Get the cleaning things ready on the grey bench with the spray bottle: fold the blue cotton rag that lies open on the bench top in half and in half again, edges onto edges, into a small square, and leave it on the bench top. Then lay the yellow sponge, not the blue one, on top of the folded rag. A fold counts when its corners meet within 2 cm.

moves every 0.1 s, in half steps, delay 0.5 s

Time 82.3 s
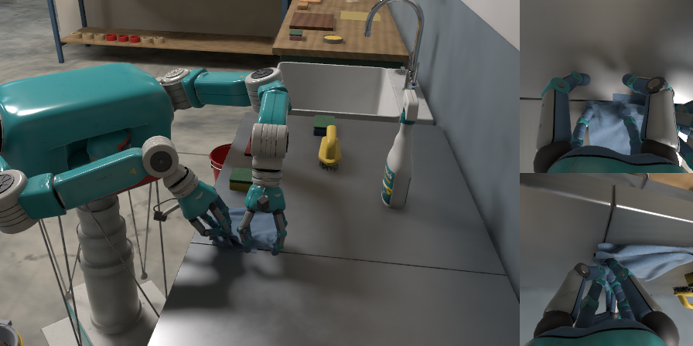C530 R486654456557582500555462574000t500497620i510500628m500506624r496500626e386628441 L506656448496594466423476441063t500538623i538500623m500462624r462500624e507607538

R491494501
hold
hold
R498498501
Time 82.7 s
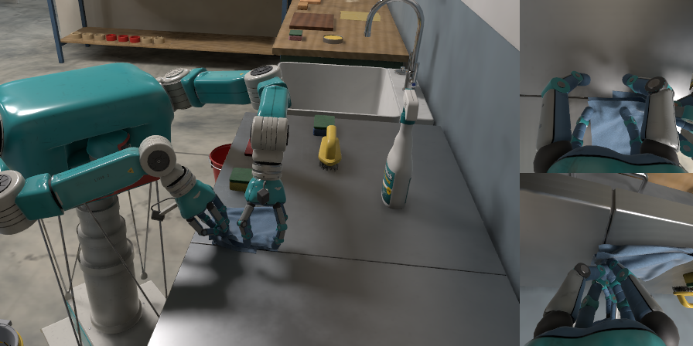C530 R484654455557582500555462574000t500497620i510500628m500506624r496500626e385628440 L506653448496594466423475441063t500538623i538500623m500462624r461500624e507605538

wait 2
R501498502499500498500 L494508502500504500500
R503500501 L487520502500508500500
R501502502501500497500 L489524502
R501500502 L496518501
R501498502499500498500 L498508501
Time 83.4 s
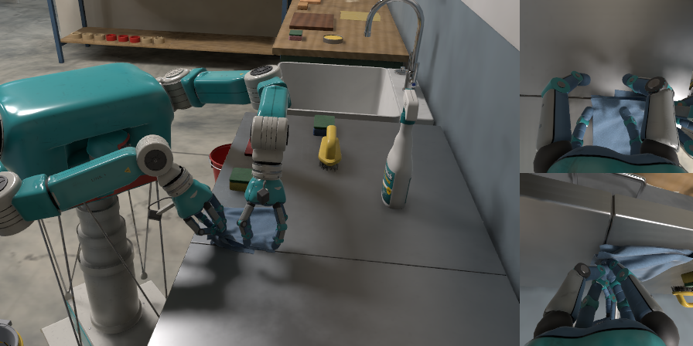C530 R483654455557582500555462574000t500497620i510500628m500506624r496500626e384628439 L506653448496594466423475441063t500538623i538500623m500462624r462500624e507605538

Lm500499500
L501506502
R498498501 Lr499500500
hold
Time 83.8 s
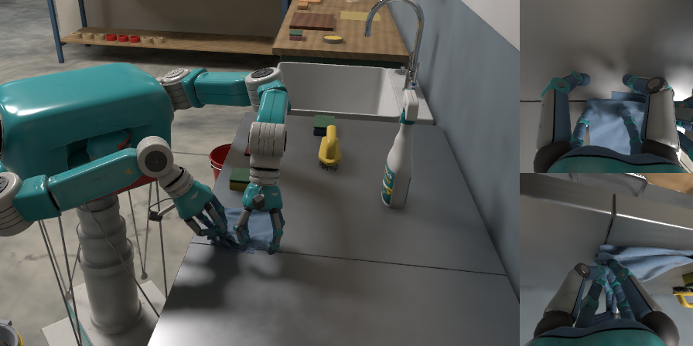C530 R483654455558581500554461574000t500497620i510500628m500506624r496500626e384629439 L504656448495594466421475444063t500538623i538500623m500462624r462500624e507607538

Lm500498500
Lt500496500i496500500m500503500r504500500
L499506503t500495500i495500500m500504500
R502496499 L498508504i495500500r505500500
R503496501501500497500 L499508506t500495500i495500500m500504501r504500501
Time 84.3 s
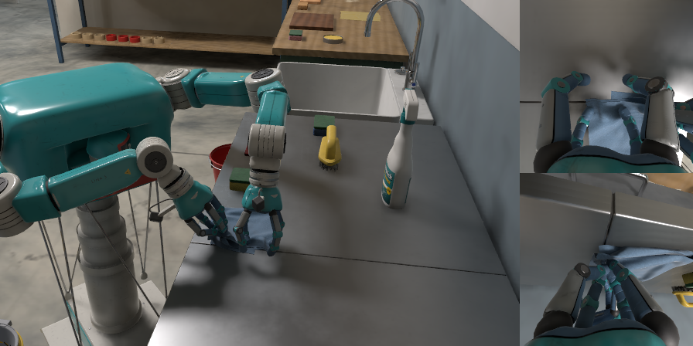C530 R484654455559581499554461575000t500497620i510500628m500506624r496500626e384629439 L504657448495594466421475444061t500538623i538500623m500463623r463500623e507607538

R504496502 L499506506t500495500i495500500m500503501r504500501
R503498501 L499506506t500495500i495500500m500503501r504500501
R503498501499500498500 L499506506t500495500i495500500m500504501r504500501
R503498501 L499506506t500495500i495500500m500504501r504500501
L499506506t500495500i495500500m500504501r504500501
R503496501 L499506506t500495500i495500500m500504500r504500500
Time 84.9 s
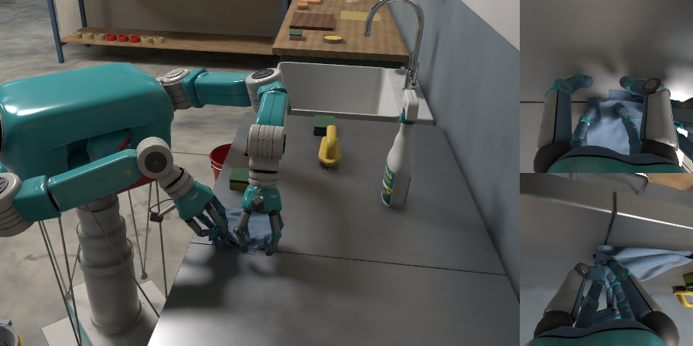C530 R484654455559580499554461575000t500497620i510500628m500506624r496500626e384629439 L504657448495594466421476444051t500533623i533500623m500469622r469500622e508607539

R503496501501500497500 L499506506t500495500i495500500m500504500r504500500
R503496501 L500506507t500495500i495500500m500504501r504500501
R503498501 L500506507t500495500i495500500m500503501r503500501
R503496501 Lt500495500i495500500m500503501r503500501
